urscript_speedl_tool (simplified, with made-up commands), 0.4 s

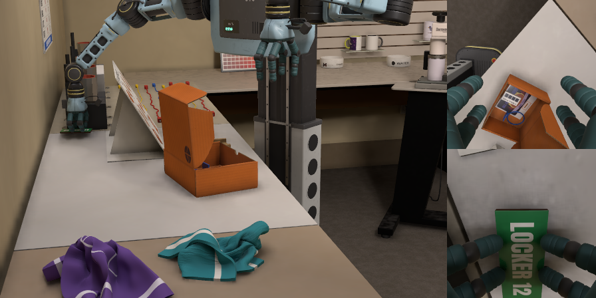R -538 563 2354, 0 100 1, 1 1 -100, 32, tips 19 -24 109, 19 24 109, -19 24 109, -19 -24 109. L 129 246 1624, 0 100 0, -60 0 -80, 81, tips 19 49 131, 19 -48 131, -19 -48 131, -19 48 131. Base. Camera 575, 0 26 97, 100 2 0

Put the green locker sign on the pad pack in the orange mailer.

right: speedl(in_tool([-0.001, -0.002, -0.004, 0.00, 0.00, 0.00]), a=5)
right: rq_move(217)
right: set_thumb([0.000, 0.000, 0.000])
right: set_index([0.000, 0.000, 0.000])
right: set_middle([0.000, 0.000, 0.000])
right: set_ring([0.000, 0.000, 0.000])
left: speedl(in_tool([0.000, -0.001, 0.000, 0.00, 0.00, 0.00]), a=5)
left: rq_move(71)
left: set_thumb([0.000, 0.000, 0.000])
left: set_index([0.000, 0.000, 0.000])
left: set_middle([0.000, 0.000, 0.000])
left: set_ring([0.000, 0.000, 0.000])
set_base([0.000, 0.000, 0.000])
